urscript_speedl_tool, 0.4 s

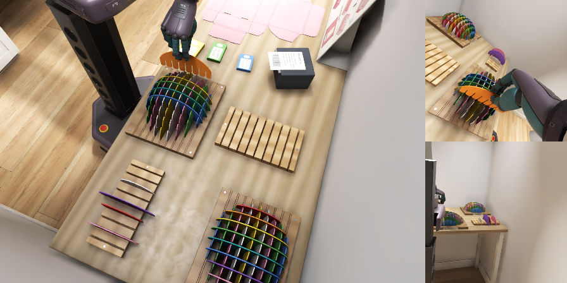R -62 577 554, -5 99 -12, -33 -13 -93, 0, tips 15 40 124, 24 52 125, 6 53 125, -10 43 56, -22 42 51. Base. Camera 754, 2 90 44, 100 -3 0

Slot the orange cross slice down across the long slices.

speedl(in_tool([-0.001, -0.004, 0.055, -0.01, 0.01, 0.12]), a=5)
rq_move(255)
set_thumb([0.000, 0.000, 0.000])
set_index([0.000, 0.000, 0.000])
set_middle([0.000, 0.000, 0.000])
set_ring([0.000, 0.000, 0.000])
set_little([0.000, 0.000, 0.000])
set_base([0.000, 0.000, 0.000])
